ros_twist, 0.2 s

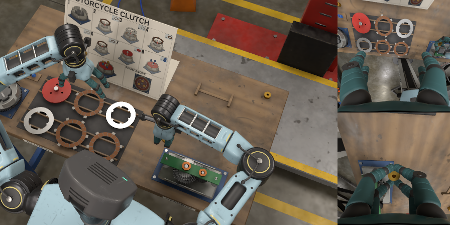R 424 -61 94, 1 0 -100, 100 -5 1, 0, tips 19 -5 131, 19 6 131, -19 6 131, -19 -5 131. L 432 200 308, 0 0 -100, 0 -100 0, 112, tips 19 66 131, 19 -66 131, -19 -66 131, -19 66 131. Base. Camera -135 -223 1466, 43 12 -90, 29 -96 1

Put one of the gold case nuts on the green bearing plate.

right_twist: {linear: {x: -0.063, y: -0.064, z: 0.043}, angular: {x: -0.01, y: -0.01, z: 1.45}}
right_gripper: {position: 0.000}
right_thumb: {thumb_x: 0.000, thumb_y: 0.000, thumb_z: 0.000}
right_index: {index_x: 0.000, index_y: 0.000, index_z: 0.000}
right_middle: {middle_x: 0.000, middle_y: 0.000, middle_z: 0.000}
right_ring: {ring_x: 0.000, ring_y: 0.000, ring_z: 0.000}
left_twist: {linear: {x: 0.000, y: 0.000, z: 0.000}, angular: {x: 0.00, y: 0.00, z: 0.00}}
left_gripper: {position: 0.112}
left_thumb: {thumb_x: 0.000, thumb_y: 0.000, thumb_z: 0.000}
left_index: {index_x: 0.000, index_y: 0.000, index_z: 0.000}
left_middle: {middle_x: 0.000, middle_y: 0.000, middle_z: 0.000}
left_ring: {ring_x: 0.000, ring_y: 0.000, ring_z: 0.000}
cmd_vel: {linear: {x: 0.000, y: 0.000}, angular: {z: 0.00}}
